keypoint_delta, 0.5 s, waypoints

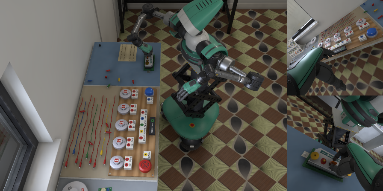R -19 1487 1656, 2 100 7, 99 -1 -12, 4, tips 15 33 124, 15 61 126, 7 44 65, -10 42 59, -22 41 53. L 221 1318 1100, 0 100 0, 98 0 20, 96, tips 15 12 123, 21 -106 124, 4 -106 125, -13 -107 122, -28 -104 102. Base. Camera 1563, -3 77 64, 100 4 0

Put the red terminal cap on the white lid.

R500487499495501501504501500t500498500i500501500m500500508r500499507l500499505 L500500500
